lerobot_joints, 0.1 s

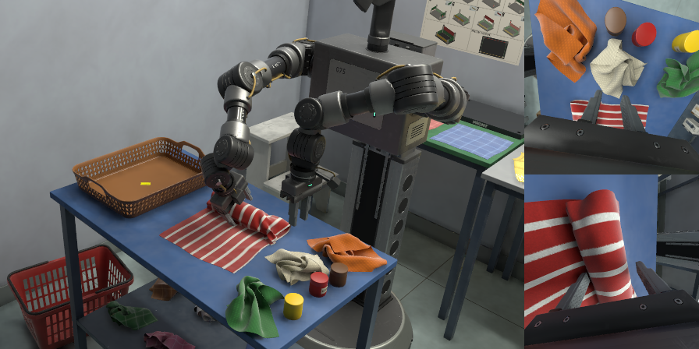R joints 95 -8 -139 55 -72 60 49, 501 -104 41, -56 -5 -83, -83 -8 56, 84. L joints 114 14 -123 97 -61 20 -99, 539 140 143, 0 0 -100, 100 -1 0, 34. Torso joints 702. Base. Camera 1591 918 947, -67 -58 -47, -68 73 7
{"right_j1.pos": 94.7, "right_j2.pos": -8.2, "right_j3.pos": -139.3, "right_j4.pos": 55.3, "right_j5.pos": -72.5, "right_j6.pos": 59.6, "right_j7.pos": 49.2, "right_grip.pos": 76, "left_j1.pos": 113.6, "left_j2.pos": 14.1, "left_j3.pos": -122.9, "left_j4.pos": 97.4, "left_j5.pos": -60.7, "left_j6.pos": 19.6, "left_j7.pos": -98.8, "left_grip.pos": 31, "t1.pos": 702.4, "forward.pos": 0.0, "left.pos": 0.0, "turn_left.pos": 0.0}

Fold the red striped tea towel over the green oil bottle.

{"right_j1.pos": 95.0, "right_j2.pos": -7.7, "right_j3.pos": -138.3, "right_j4.pos": 56.2, "right_j5.pos": -72.7, "right_j6.pos": 58.4, "right_j7.pos": 49.8, "right_grip.pos": 76, "left_j1.pos": 113.7, "left_j2.pos": 14.1, "left_j3.pos": -122.9, "left_j4.pos": 97.4, "left_j5.pos": -60.7, "left_j6.pos": 19.6, "left_j7.pos": -98.8, "left_grip.pos": 31, "t1.pos": 702.5, "forward.pos": 0.0, "left.pos": 0.0, "turn_left.pos": 0.0}
